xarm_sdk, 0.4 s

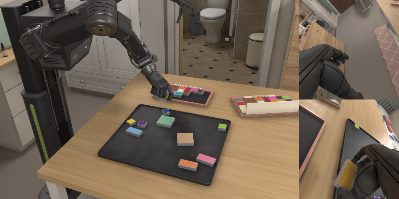R 491 -91 903, -1 -1 -100, 87 -48 0, 34, tips 13 7 95, 13 70 94, 5 37 54, -8 33 49, -18 34 44. L 539 359 1091, 0 0 -100, -98 -20 0, 81, tips 13 10 103, 18 -89 104, 3 -90 105, -11 -90 102, -24 -88 86. Base. Camera 704 -1089 1496, -22 83 -50, 97 23 -5
right.set_servo_cartesian([491.0, -91.0, 903.3, -179.9, 0.7, 61.0])
right.set_gripper_position(357)
right.move_thumb(13.3, 7.1, 94.8)
right.move_index(13.0, 70.4, 94.4)
right.move_middle(5.4, 36.8, 53.7)
right.move_ring(-7.8, 33.5, 48.9)
right.move_little(-17.8, 33.7, 44.2)
left.set_servo_cartesian([539.1, 359.5, 1091.3, 180.0, 0.3, -78.3])
left.set_gripper_position(850)
left.move_thumb(12.7, 10.3, 103.3)
left.move_index(17.7, -89.0, 104.3)
left.move_middle(3.3, -89.5, 105.2)
left.move_ring(-10.5, -90.1, 102.1)
left.move_little(-23.7, -87.9, 85.7)
base.move(0.0, 0.0, 0.0)

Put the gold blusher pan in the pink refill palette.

right.set_servo_cartesian([571.8, -10.5, 903.7, -180.2, 0.0, 71.7])
right.set_gripper_position(199)
right.move_thumb(13.7, 14.4, 94.2)
right.move_index(13.7, 64.1, 93.6)
right.move_middle(5.4, 37.8, 52.9)
right.move_ring(-8.8, 34.5, 48.0)
right.move_little(-17.8, 34.7, 43.3)
left.set_servo_cartesian([538.9, 359.3, 1091.4, 180.0, 0.3, -78.3])
base.move(-0.2, 0.1, 0.0)
